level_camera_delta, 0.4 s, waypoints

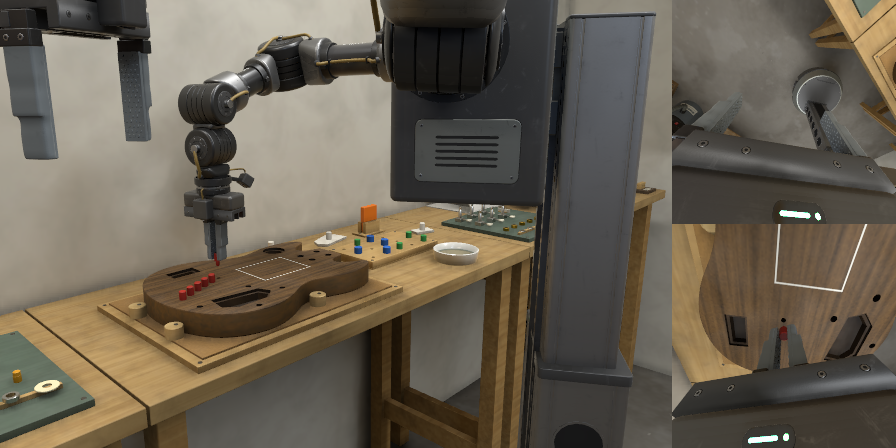R -237 329 1104, -1 100 0, 90 1 -43, 11. L -187 39 459, 0 100 0, 23 0 97, 110. Base. Camera 443, 0 24 97, 100 1 0

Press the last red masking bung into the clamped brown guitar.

R499513501499500499489 L500500500 B500500500
